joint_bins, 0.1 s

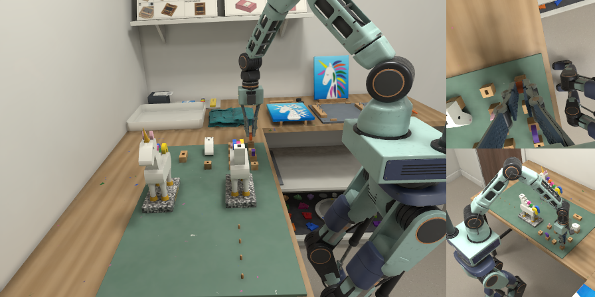R joints 31 39 -17 104 17 39 31, 382 -343 81, 0 0 -100, -100 -1 0, 11. Torso joints 378. Base. Camera 453 825 547, 3 -91 -42, -100 -2 -4

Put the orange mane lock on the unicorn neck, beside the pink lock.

124 123 126 131 126 130 132 14 128 128 128 128
